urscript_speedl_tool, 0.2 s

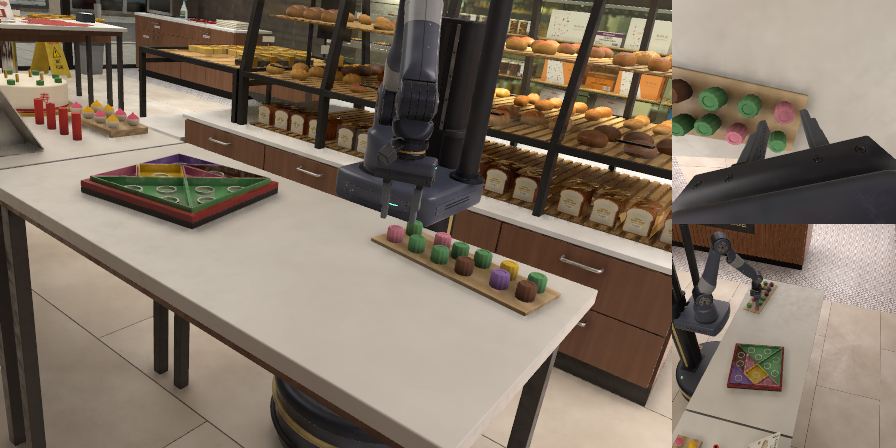R 167 384 1073, 0 100 1, -95 0 30, 46. Base. Camera 1269, 4 36 93, 99 -11 0

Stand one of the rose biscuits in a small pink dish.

speedl(in_tool([-0.001, -0.001, 0.063, 0.00, 0.00, 0.00]), a=5)
rq_move(148)
set_base([0.000, 0.000, 0.00])
